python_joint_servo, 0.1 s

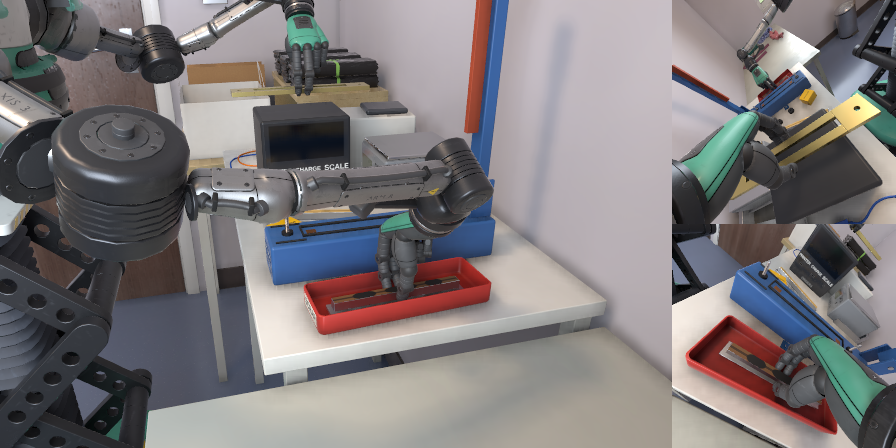R joints 65 41 -62 61 103 -78 -82, 551 -228 25, -2 -1 -100, -4 100 -1, 17, tips 15 32 124, 24 64 125, 6 64 124, -10 42 56, -22 42 51. L joints 61 45 -28 82 94 -103 -60, 513 254 220, 0 0 -100, -1 100 0, 34, tips 16 -24 124, 24 -72 126, 6 -73 125, -11 -43 56, -22 -42 51. Torso joints 260. Base. Camera 322 -802 406, 22 88 -42, 97 -25 -1
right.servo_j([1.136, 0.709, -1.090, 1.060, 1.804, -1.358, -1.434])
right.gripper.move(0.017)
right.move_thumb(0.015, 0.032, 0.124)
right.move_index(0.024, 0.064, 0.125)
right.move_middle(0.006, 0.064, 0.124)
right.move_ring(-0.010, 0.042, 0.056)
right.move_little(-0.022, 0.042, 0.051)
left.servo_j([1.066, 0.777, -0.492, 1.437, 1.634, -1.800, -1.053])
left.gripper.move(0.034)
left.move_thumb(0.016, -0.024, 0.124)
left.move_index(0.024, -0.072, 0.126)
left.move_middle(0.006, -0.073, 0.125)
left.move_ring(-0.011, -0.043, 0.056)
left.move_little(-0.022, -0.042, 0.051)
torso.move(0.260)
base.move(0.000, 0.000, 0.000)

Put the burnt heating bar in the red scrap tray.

right.servo_j([1.155, 0.730, -1.077, 1.103, 1.803, -1.381, -1.396])
right.gripper.move(0.032)
right.move_thumb(0.015, 0.024, 0.124)
right.move_index(0.024, 0.070, 0.125)
right.move_middle(0.006, 0.073, 0.125)
right.move_ring(-0.010, 0.040, 0.061)
right.move_little(-0.021, 0.040, 0.055)
left.servo_j([1.067, 0.777, -0.492, 1.438, 1.635, -1.801, -1.051])
left.gripper.move(0.019)
left.move_thumb(0.019, -0.054, 0.113)
left.move_index(0.022, -0.053, 0.121)
left.move_middle(0.006, -0.060, 0.121)
left.move_little(-0.022, -0.042, 0.050)
